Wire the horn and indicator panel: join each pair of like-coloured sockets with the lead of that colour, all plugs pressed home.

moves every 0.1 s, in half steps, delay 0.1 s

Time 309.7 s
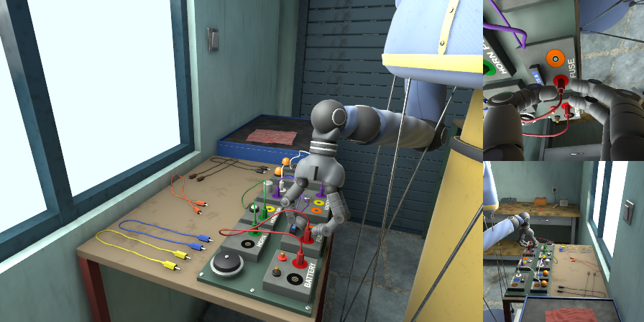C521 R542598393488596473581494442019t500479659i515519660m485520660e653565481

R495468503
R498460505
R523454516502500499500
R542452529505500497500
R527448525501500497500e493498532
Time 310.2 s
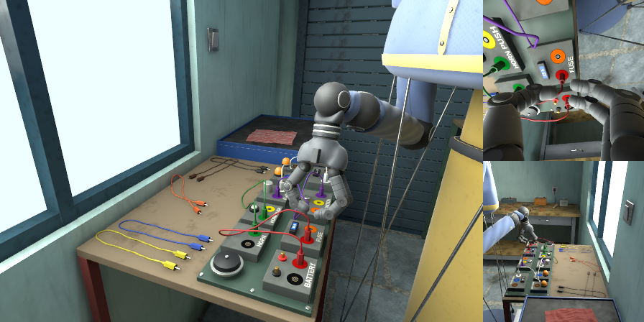C521 R544589397487596475581495441018t500479659i515519660m485520660e648565488

R504444509496500500500e505502482
R488444503494500501500e506506460
R478444506494498501500e499508454
R467444511495500503500e488510450
R460444514495500503500e476512449
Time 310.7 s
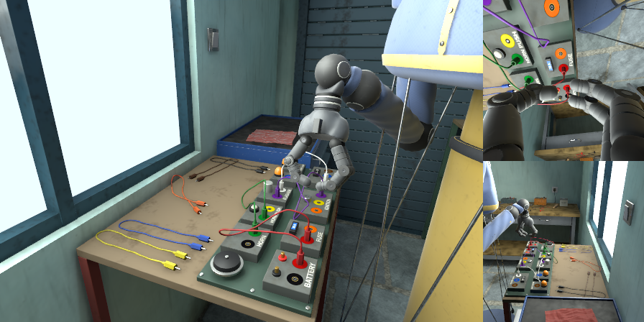C521 R541572401487594470581493442018t500479659i515519660m485520660e646567484

R452444520495500503500
R445444523495500503500
R437444525496500502500
R437450525496500502500e433512445
R461470516e462506460
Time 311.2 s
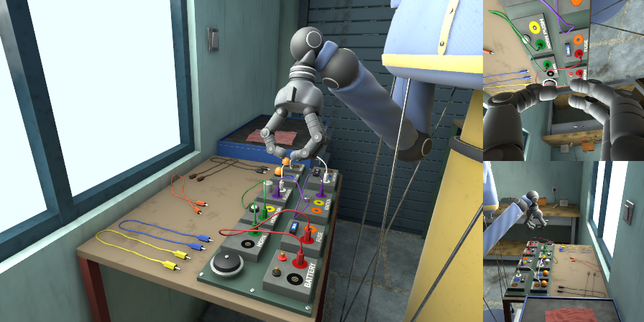C521 R525557408486592464582490443018t500479659i515519660m485520660e632570468

R490490502e488502488
Re498500505
hold
hold
hold
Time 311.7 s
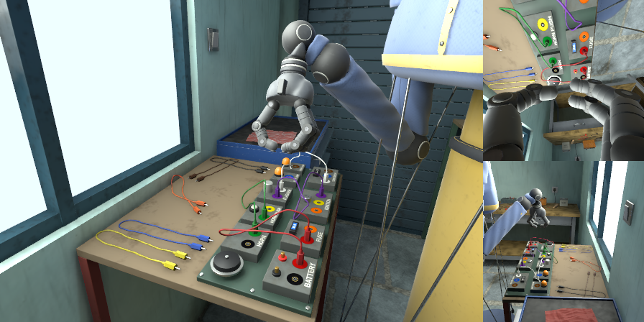C521 R524556408485592464582491443018t500479659i515519660m485520660e631570466

hold
R499498498
R497498499500502500500
R497496497501504502500
R494496496502506504500
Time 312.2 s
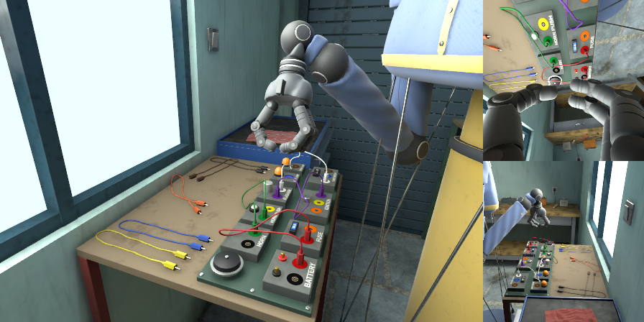C521 R523556408485592464581491442018t500479659i515519660m485520660e630571466

R490496498502506504500
R488496499499506503500e488502512
R485494496500508504500e487502515
R482494495501510506500e486500517
R482492495501510506500e484500518
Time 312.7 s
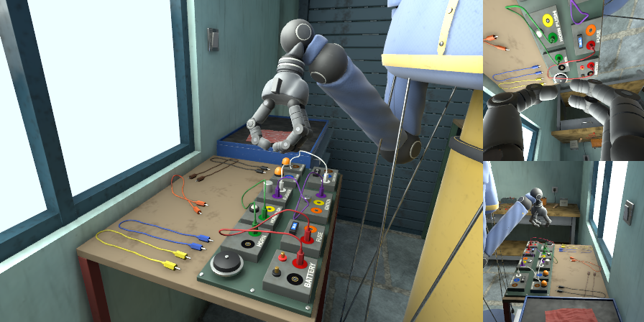C521 R518555408478592467576495436018t500479659i515519660m485520660e626571471

R479492497501512506500e482500519
R476492496499514507500e480500523
R475490494497514508500e478500523
R474488492497514508500e477500526
R472486491498516510500e475498527
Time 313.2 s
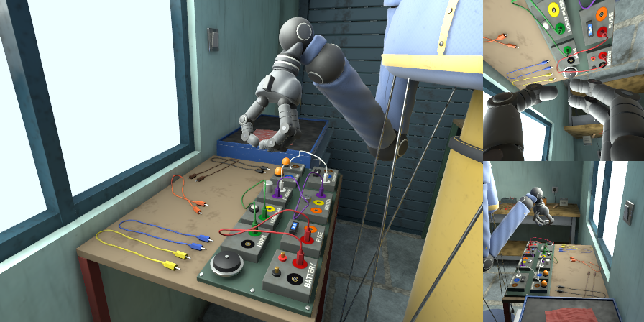C521 R510553407469590470568499426018t500479659i515519660m485520660e619571479

R472486491496516511500e476498529
R471486489494516511500
R470484487493516510500
R470482487492516510500
R469482486490518511500e471494538
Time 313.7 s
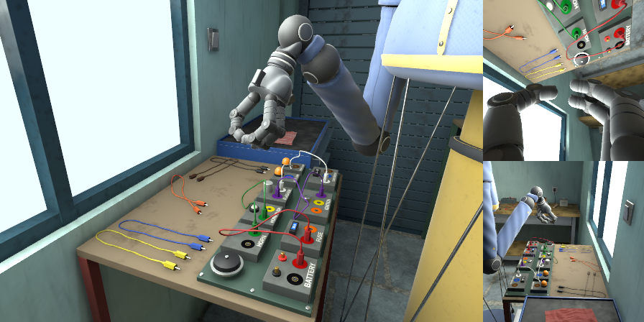C521 R501549404455585472555501416018t500479659i515519660m485520660e610570488

R471482485488518512500e467492544
R470482483488516512500e471492538
R472482482485516511500e474490534
R475480479484514512500
R477480478481514511500
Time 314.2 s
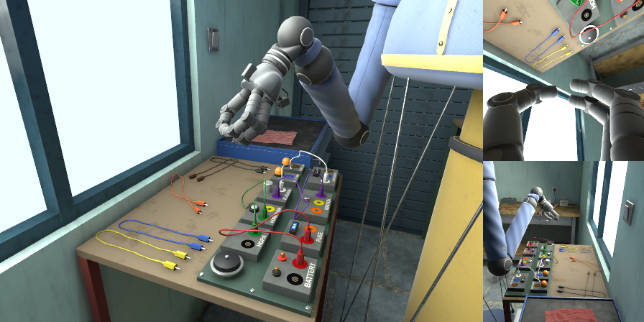C521 R492545401443577471541497409018t500479659i515519660m485520660e599567500

R478480477480514509500
R482482475478512510500e480488529
R482482475477510508500e491490524
R489484472477510506500e493490523
R494486472476508505500e486486533
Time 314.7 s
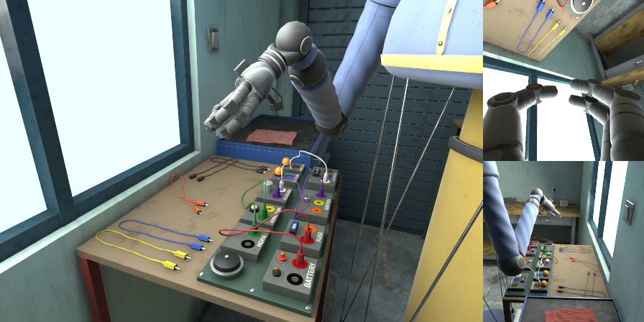C521 R484540395432565465529479406018t500479659i515520660m485520660e582559518

R495490474473506504500e492486530
R499494470472506502500e492484530
R502496471473504499500e476472544
R501498473473504499500e464464556
R500500476472502497500e459458559
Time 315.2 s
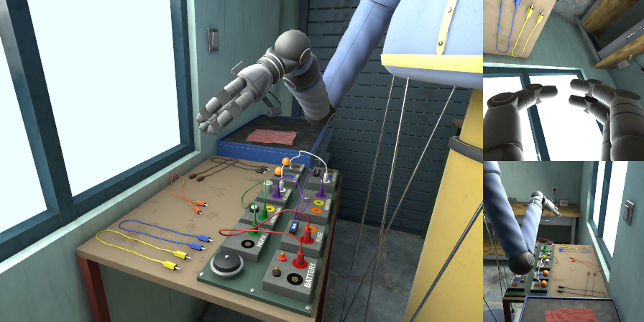C521 R482538388429554454523457413018t500479659i515520660m485520660e574553528

R501500478473500495500e453452561
R502500477472498491500e448448559
R502502477473496488500e445444558
R503504479474494488500e443440557
R502506481476494487500e442436556
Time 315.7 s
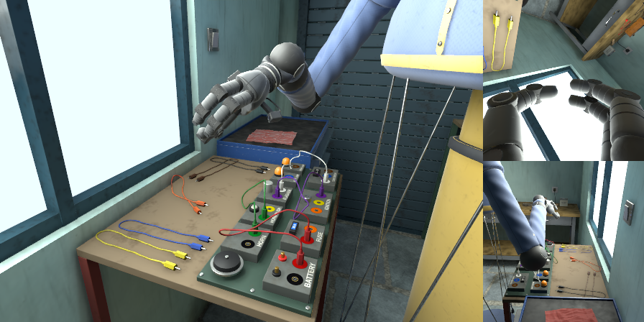C521 R481538382434546441519434428018t500479659i515520660m485520660e562541540

R504508485479492483500e442434551
R503510488480492481500e443432548
R504516494481492478500e445430548
R504516498484492474500e449430546
R504518505486492474500e453430542
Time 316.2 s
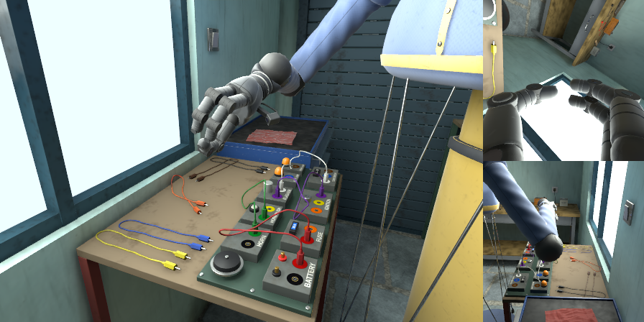C521 R482542378446544428508418443018t500479659i515520660m485520660e548526550

R502520510487494473500e458430542
R505522515490496469500e462432537
R504522522492496468500e467432537
R504524527494498468500e470434536
R503522530496500467500e472434535
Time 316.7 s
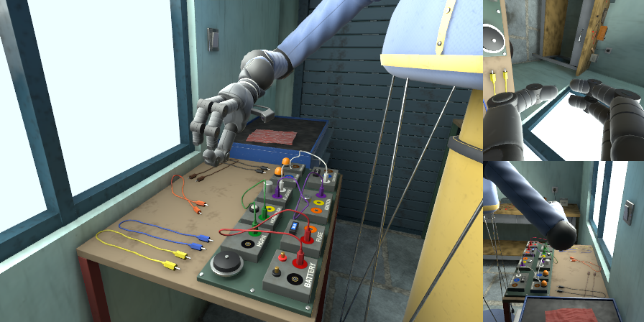C521 R483548383461549422486413452018t500479659i515520660m485520660e539510559

R503520534496500467500e478436532
R502522537497502466500e481440531
R501522541500504467500e485442529
R501518541500504467500e487444528
R502516543500506467500e490446527
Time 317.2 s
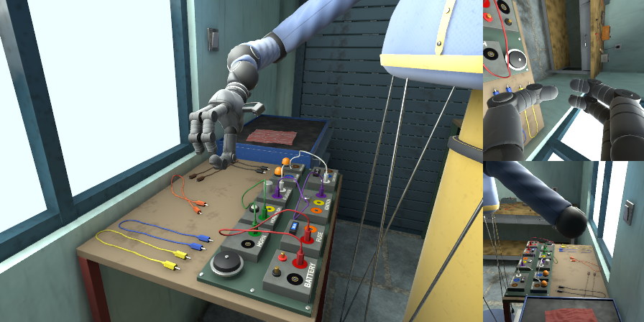C521 R484555394475557422457421456018t500479659i515520660m485520660e534494566

R502514543503508468500e493452523
R501512546504508470500e495452522
R500510544504508470500e498456523
R501510546504508471500e498456521
R501508541503510474500e498458519
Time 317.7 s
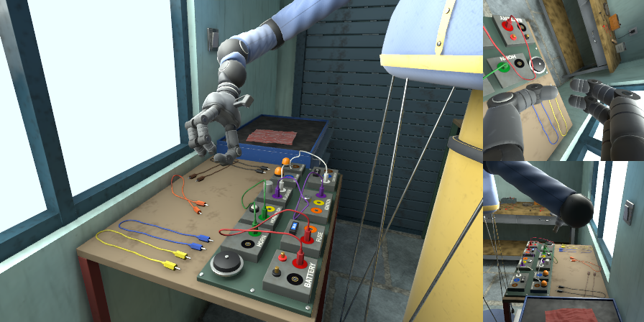C521 R484558405485563424435436459018t500479659i515520660m485520660e533484571

R501506541503510474500e500460520
R503504540503510474500e503466516
R502502539504510476500e505470515
R503502534505510478500e505474515
R504502533504508480500e503474512
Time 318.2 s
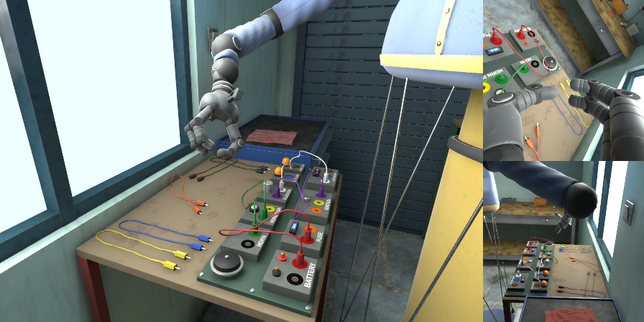C521 R484561418494569427416457466018t500479659i515520660m485520660e533473576

R503498530503508483500e503474512
R502500528504508485500e505478511
R502498523504506485500e504482509
R502498519503506488500e503484507
R503498516502506490500e503486507
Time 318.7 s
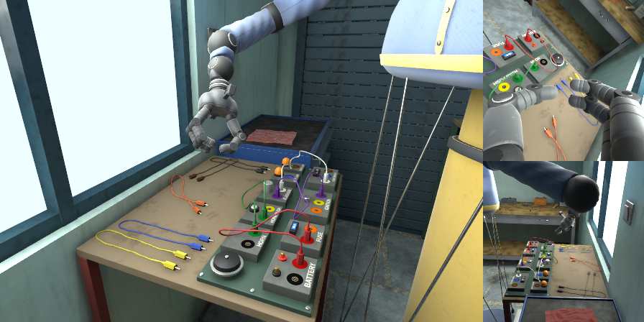C521 R484561426499571429409470471018t500479659i515520660m485520660e534468579

R504498514503504492500
R502498510502502495500
R503498505500502496500
hold
R502498499
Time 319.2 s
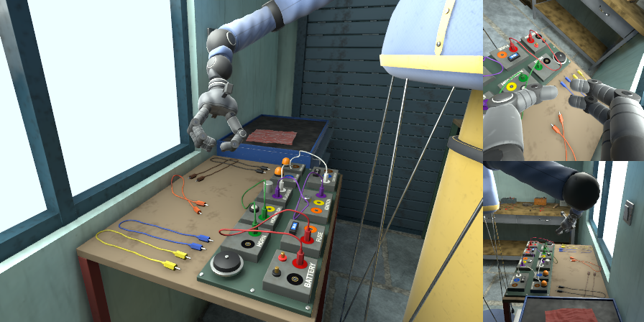C521 R485561429501571430407476474018t500479659i515520660m485520660e535466580

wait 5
R504496498
hold
hold
Rt500499500i500501500m500501500
R499508503t500498500
R493524508
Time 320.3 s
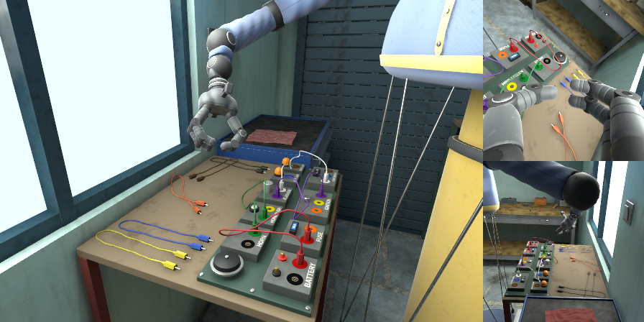C521 R484562429501572430407476474019t500478659i515520660m485520660e535467580

R481548516t500499500i500501500
R471572522e496520491
R468588526
R465596525
R465602520
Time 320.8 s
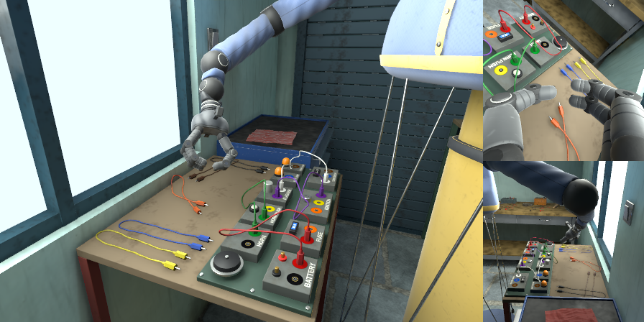C521 R477580435502571430407476473021t500477659i515521660m485521660e533472577

R467602515503502501500e483542468
R474592505e480540465
R480574496e484536470
R489546494
R497518497
